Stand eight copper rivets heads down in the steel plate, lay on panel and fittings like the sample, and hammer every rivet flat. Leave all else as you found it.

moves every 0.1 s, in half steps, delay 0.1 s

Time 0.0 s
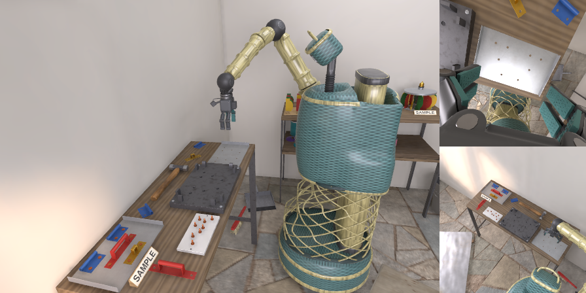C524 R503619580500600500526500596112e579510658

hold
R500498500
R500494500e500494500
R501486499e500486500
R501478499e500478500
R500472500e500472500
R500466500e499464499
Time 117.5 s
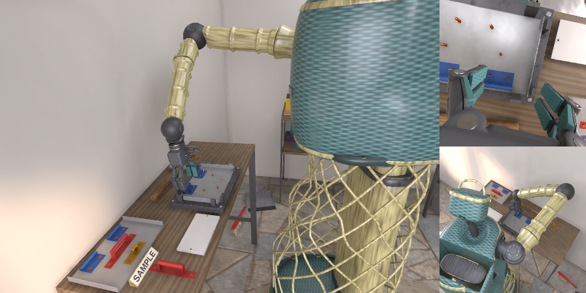C524 R454640480511599495457500410096e472507573

R494498396503546503500e473500407
R495500394503546503500e477498405
R493498393503546503500e480502399
R493500393503544503500e484504400
R493500393503546503500e488502399
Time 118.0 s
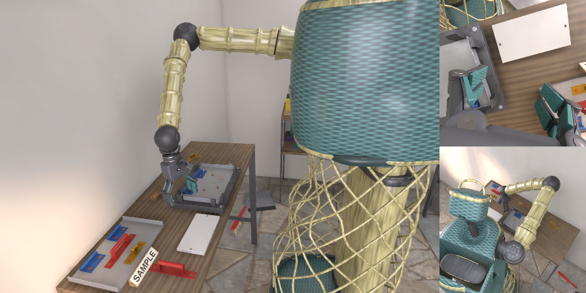C524 R453639451508600495423502436096e465507547

R494500396503546503500e492504400
R492498394503546503500e497506398
R492498394504546504500e501510397
R493500393504546504500e505512395
R496500393503546503500e509512396
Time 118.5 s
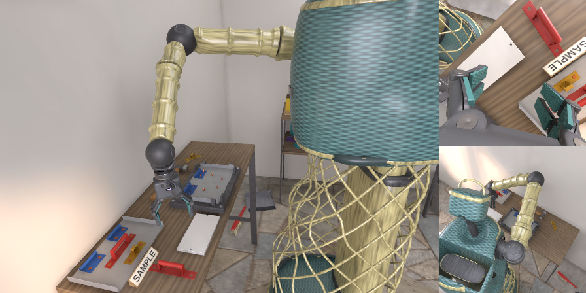C524 R451639423504600496403503474096e463509520

R495500394502544504500e514510400
R494502401502542504500e517514403
R494506410503540503500e519522410
R495516424503534503500e518530422
R496528441501524501500e514542445
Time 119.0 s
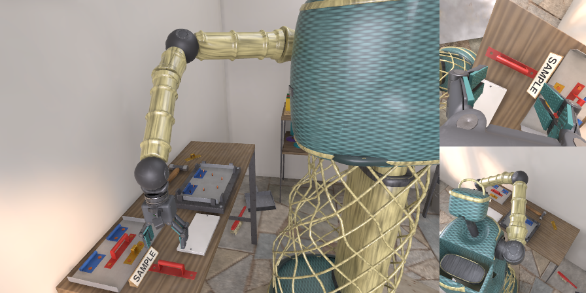C524 R450640395501600499401501515096e467513493

R499536459500516503500e505560473
R498536475500512503500e502556486
R498526490e502528491
hold
hold
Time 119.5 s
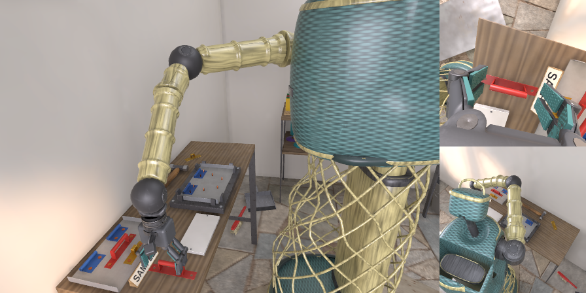C524 R449648385500600500405500530096e469526484

hold
R503516505500498500500
R507532507500496500500
R507536507e499530507
R503528503e498538511
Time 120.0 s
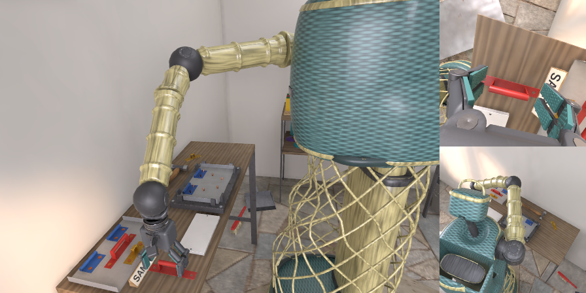C524 R450651386500600500404500529096e469527484

R499514501e499522507
hold
R501498499
hold
hold
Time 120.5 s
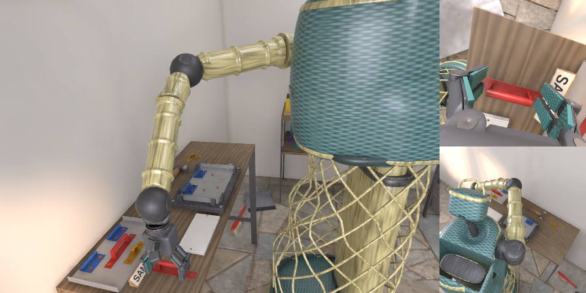C524 R450655386500600500404500528096e469532485

hold
R500500500500500500460
R500500500500500500460
R500500500500500500460
R500500500500500500460
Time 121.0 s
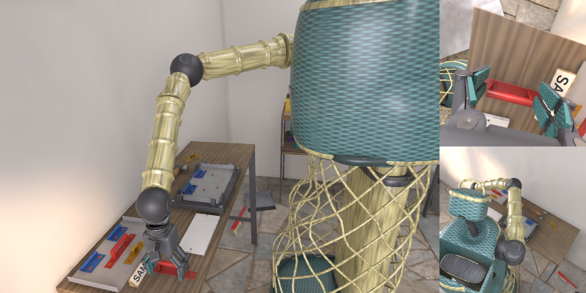C524 R450655386500600500404500528080e469532485

R500500500499500499490
R500500500500500500490
R501486501500500500490
R501460501
R501436517500506500500
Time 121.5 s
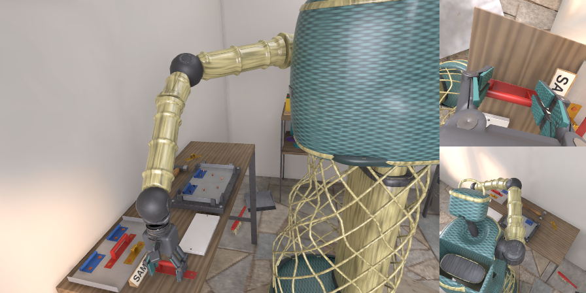C524 R450654386500600500404500528079e469531485

R505426542501516499500e486436549
R510436570500526497500e482436572
R513460591500534497500e484440582
R513480603501540499500e488446580
R515494607501542499500e491454580
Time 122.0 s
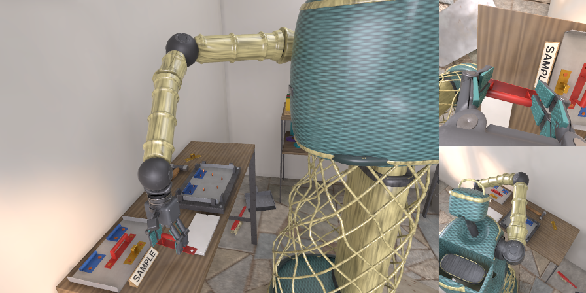C524 R452639400500600499410500545079e465514499

R515498607501540499500e494458580
R515500610501540499500e496464577
R515500607501540499500e499466577
R517500608501540499500e502466576
R515500607501540499500e506462575
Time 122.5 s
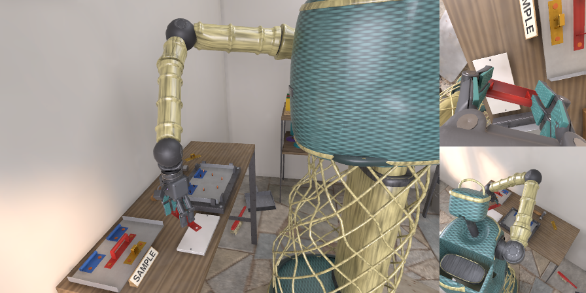C524 R456638428500600500433500574079e464503520

R515500607500542500500e509466575
R515498607501542499500e510470576
R516498605501540499500e512474577
R514498605501540499500e515476577
R516500605501540499500e517478577
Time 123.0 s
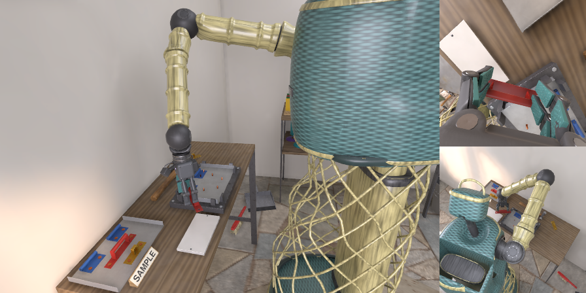C524 R459638457500600499466501594079e466494541

R515500607501540499500e522474578
R516500605500540500500e525476581
R515500601500538500500e526484579
R514498595501536499500e527484578
R512502586501532499500e525492568
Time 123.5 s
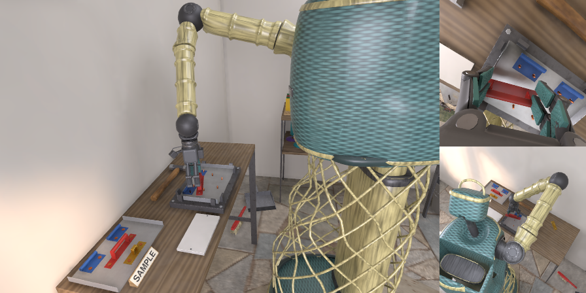C524 R463638485500600499502501600079e472488562

R510506573503528500500e520498555
R509512556503522500500
R507518541500516500500
R504516525500510500500
R501508511
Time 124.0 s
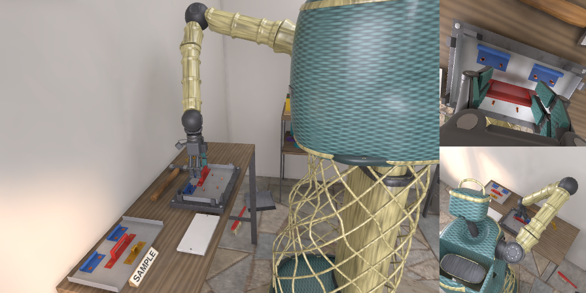C524 R466641503500600499526501597079e477488577

hold
hold
hold
hold
R508502497
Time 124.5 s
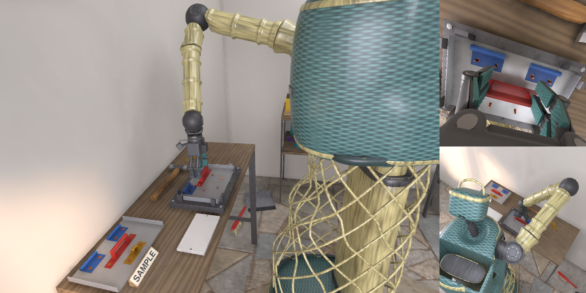C524 R466642505500600500528500596079e477489577

R515504495
R518508495
R518510495
R511512496
R504512498
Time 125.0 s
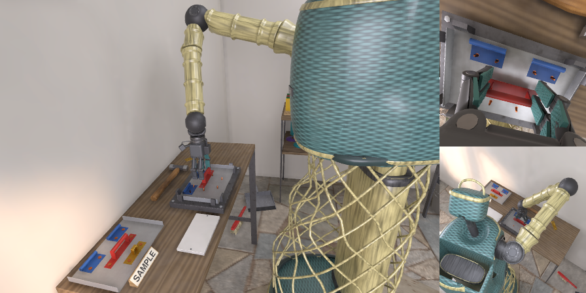C524 R469643504500600500528500596079e477490576

R501512499
R500512500
R500512500
R500512500
R500510500
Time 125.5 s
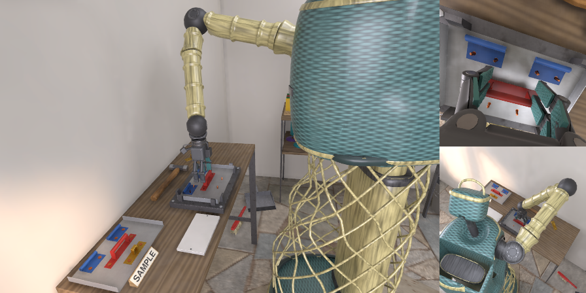C524 R470647504500600500528500596079e475493575

R500508500e499512501
Re500510506
R500504500
hold
hold
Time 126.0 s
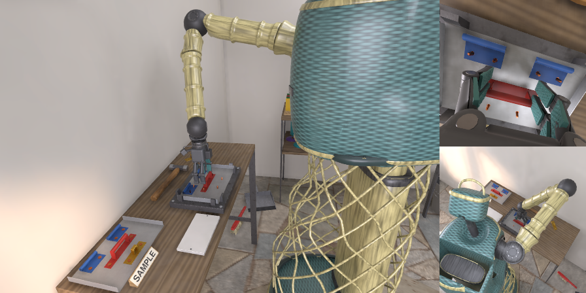C524 R470648504501600500528500596079e475495575

R500500500500500500500
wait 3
R500500500500500500515
R500502500
R500504500499500501500
hold
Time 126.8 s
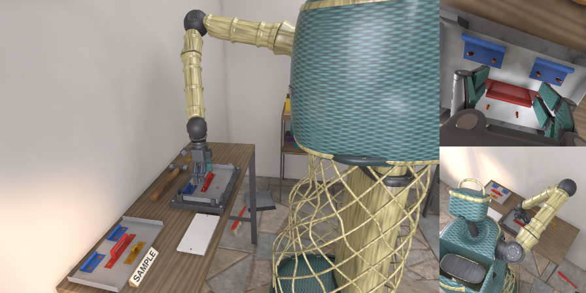C524 R470649504501600500528500596095e475495575

hold
hold
R500490500
R499466504500502500500
R494448519500506500500
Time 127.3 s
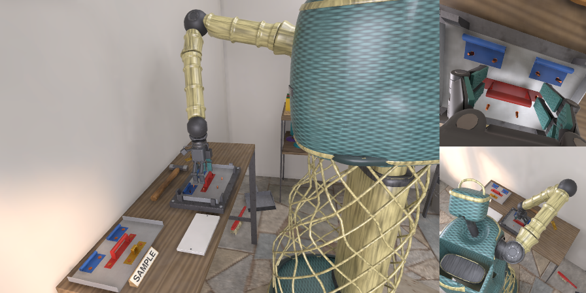C524 R470647504500600499528501596094e475494576

R486454552500512500500e536460550
R478470582501520499500e544474574
R471486600501524499500e549488583
R470498604500524500500
R472500601500524500500
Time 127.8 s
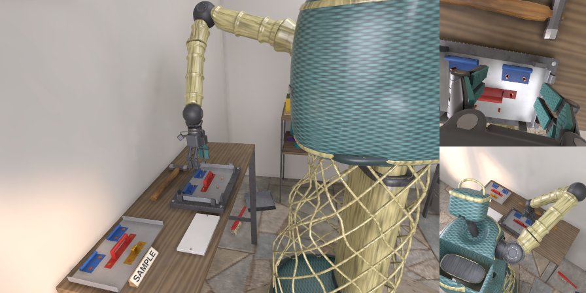C524 R464639523500600500543500590094e485486590

R472500601500524500500e547498565
R471500602501524501500e549502565
R471500602503526500500e548506561
R471500602501526499500e547508558
R469498601501524501500e546504551
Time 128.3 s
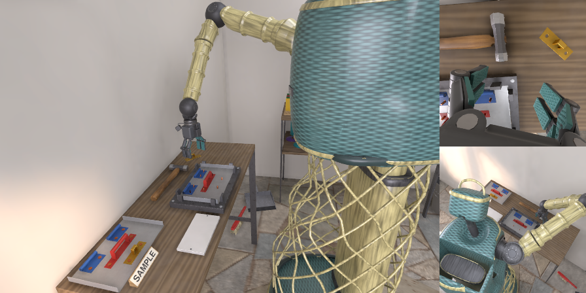C524 R456639550500600499562500578094e498486609

R472500601501524501500e545508548
R473500597503524500500e542514546
R474506592501524499500
R477516581500520500500
R481530563501516501500
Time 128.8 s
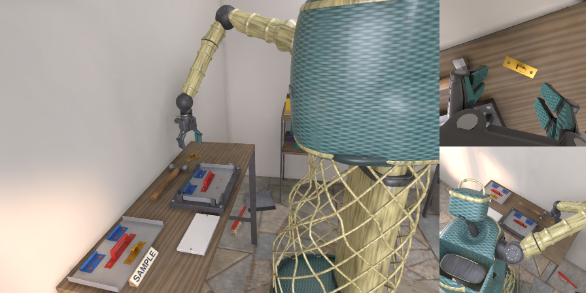C524 R449640576501600499578500563094e510490622

R488538543501510501500e496532507
R493540526501506501500e492532503
R497532513
R499516504
hold
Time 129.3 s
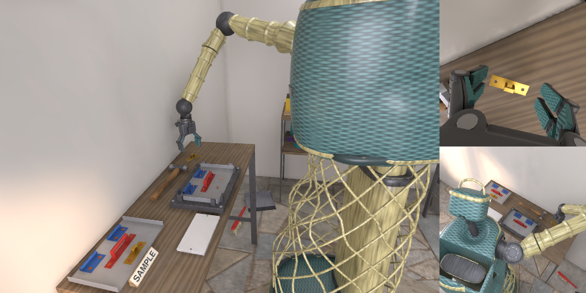C524 R446649586500600500582500557094e510497625

hold
hold
hold
R500498497
hold
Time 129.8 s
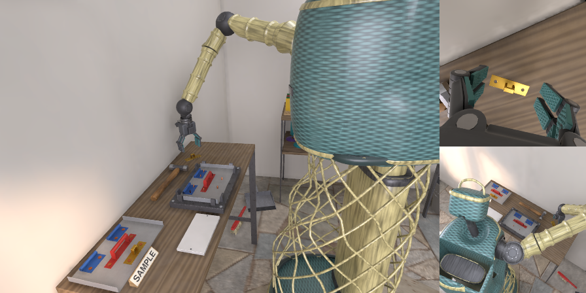C524 R446649585500600500582500557094e510497624

hold
hold
R500500497500502500460
R500500500500502500460
R500498500500500500460
R501498499500500500460
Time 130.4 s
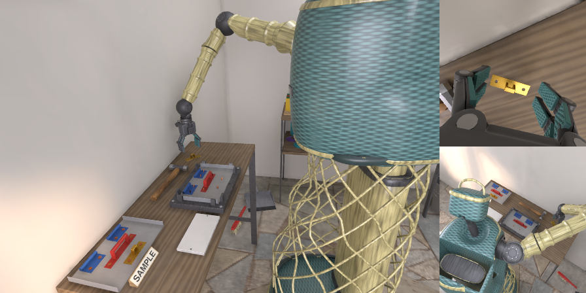C524 R446649585500600500583500556079e510497624

R500498497500500500482
hold
hold
hold
R501506499
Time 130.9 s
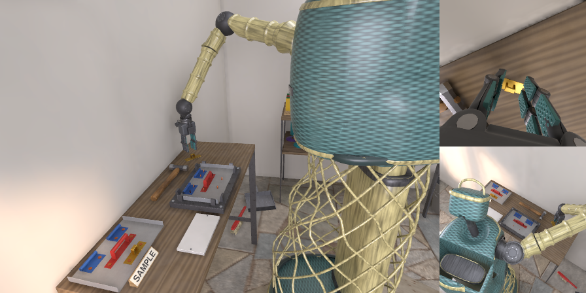C524 R446649585500600500582500557036e510497624

R503520497501502499500
R503532497501504499500
R501532496500504500500e487522494
R500524497
R501510499500502500500
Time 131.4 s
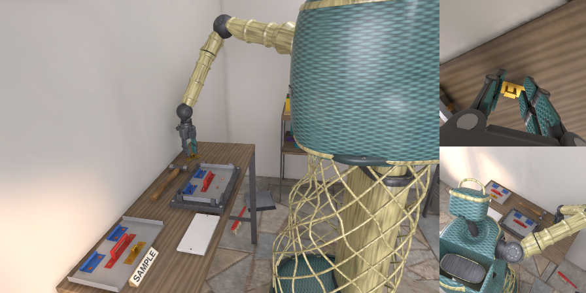C524 R446655584501600500584500555036e507500622

hold
hold
R501500499501500501464
R500500500
hold
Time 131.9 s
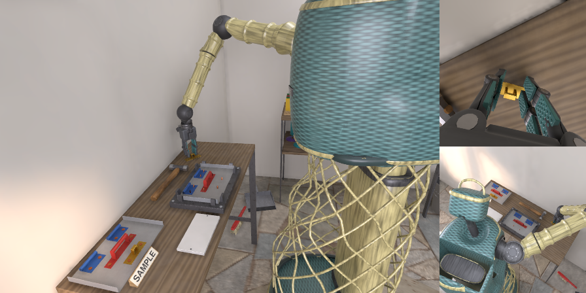C524 R447656584500600500584500554033e506501622

hold
R501496499
R501478499
R501454496
R507434480500496500500e526462513
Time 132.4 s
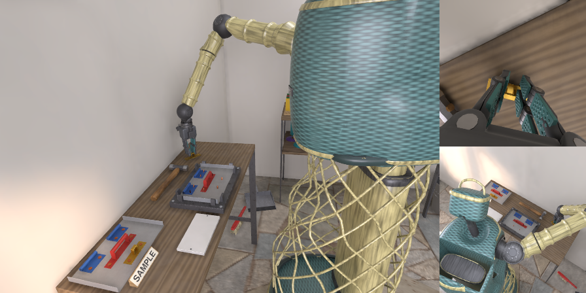C524 R447653584500600500584500554022e506500622

R516426458499490499500
R524442433500484500500
R529462416500480500500e486462474
R532482406500478500500e474476466
R537494404499476499500e465486461
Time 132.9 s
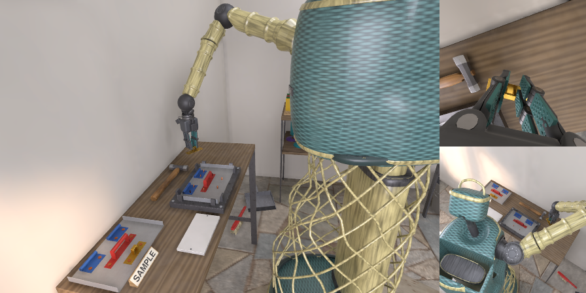C524 R452639569500600500577500564022e509488620

R538498403499476499500e459488456
R537498404499476499500e457492452
R535500406499478499500e457492449
R537500404499478499500e457496449
R537498404500476500500e456500445
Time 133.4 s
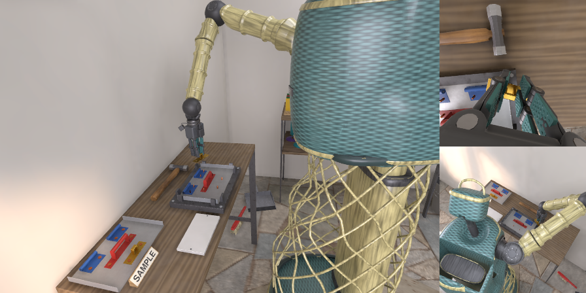C524 R462639544500600500561500579022e498485608

R537498404500476500500e455500442
R537500404499476499500e457502440
R535500406499478499500e458504436
R533500412499478501500e461506439
R531500420499480501500
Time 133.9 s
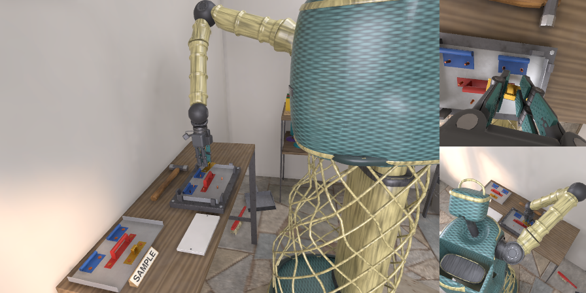C524 R472639518500600500542500591022e486485591

R527504430499484499500
R522508439499486499500
R517514454499488499500
R514518467500492500500
R506512481500496500500
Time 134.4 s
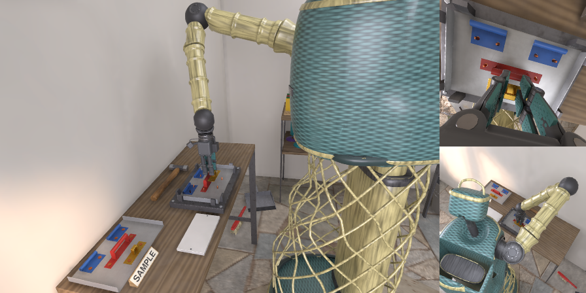C524 R478641502500600500529500596022e477488576

R504504493
hold
R501500501
hold
hold
